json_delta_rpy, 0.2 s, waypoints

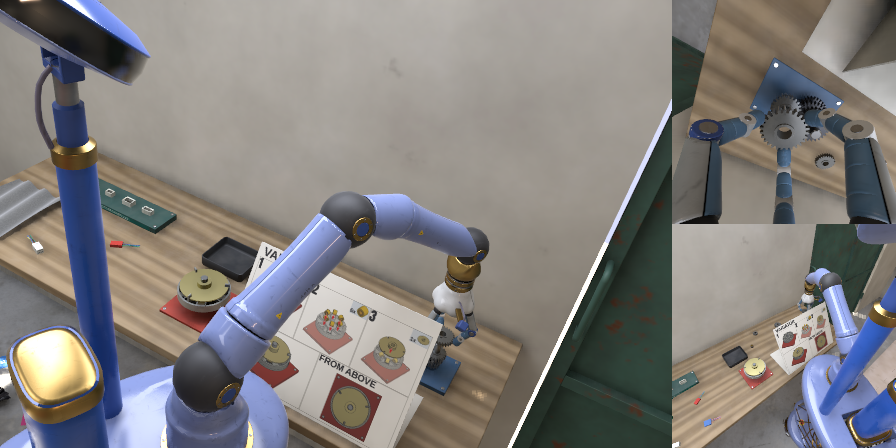R 626 -24 119, 0 0 -100, -41 91 0, 51, tips 0 -33 146, 29 18 146, -29 17 146. Base. Camera -274 -616 1130, 54 60 -59, 79 -59 12

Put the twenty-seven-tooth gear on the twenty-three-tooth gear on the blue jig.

{"arm": {"position": {"x": -1.0, "y": 0.2, "z": -0.3}, "grip": 0.26, "thumb": {"thumb_x": 0.0, "thumb_y": 12.4, "thumb_z": -3.7}, "index": {"index_x": -15.3, "index_y": -7.9, "index_z": -5.0}, "middle": {"middle_x": 15.9, "middle_y": -9.3, "middle_z": -6.0}}}
